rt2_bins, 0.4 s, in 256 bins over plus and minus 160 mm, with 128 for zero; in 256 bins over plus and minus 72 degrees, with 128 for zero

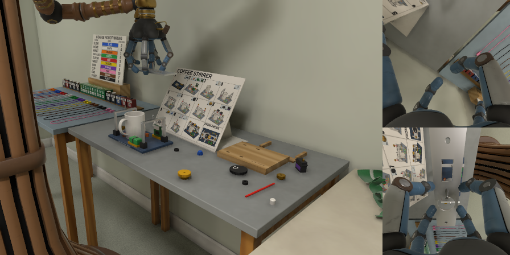R 423 -37 297, 0 0 -100, -70 71 0, 74, tips 0 -47 178, 47 3 178, 3 46 177, -45 -3 178. L 636 306 270, 0 0 -100, -100 5 0, 30, tips 0 25 163, 146 0 158, 0 -25 163, -143 0 160. Base. Camera -281 -1000 452, 66 68 -31, 72 -69 1

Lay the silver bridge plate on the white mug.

0 111 177 79 128 128 128 178 128 128 128 128 128 128 128 128 128 128 128 128 128 129 128 128 128 128 215 128 128 128 128 128 128 128 128 128 128 128 128 128 128 128
